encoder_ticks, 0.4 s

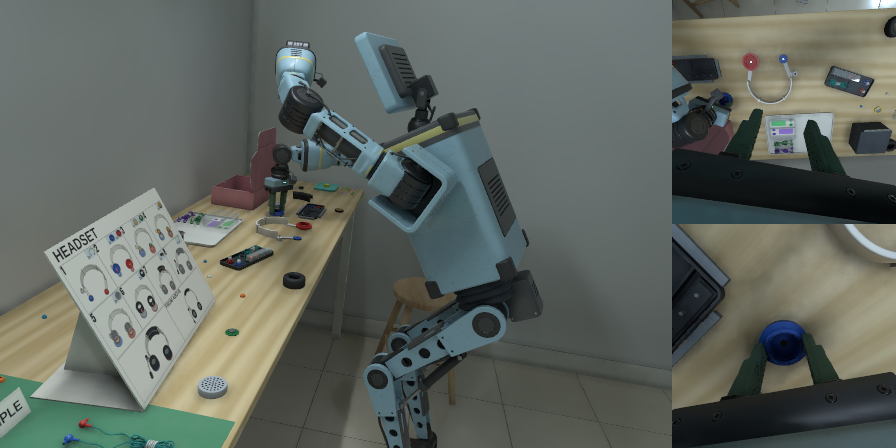R joints 112 11 -81 46 78 -88 47, 673 -129 23, 1 1 -100, 21 98 1, 43. L joints 148 14 -78 69 -71 115 -118, 522 73 379, 0 0 -100, 0 100 0, 50. Torso joints 345. Base. Camera -296 1514 586, 38 -87 -30, -90 -43 10
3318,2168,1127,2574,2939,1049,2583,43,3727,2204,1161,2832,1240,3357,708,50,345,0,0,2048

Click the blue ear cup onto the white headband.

3345,2176,1136,2604,2951,1014,2592,33,3768,2271,1048,2888,1304,3286,867,50,346,0,0,2048
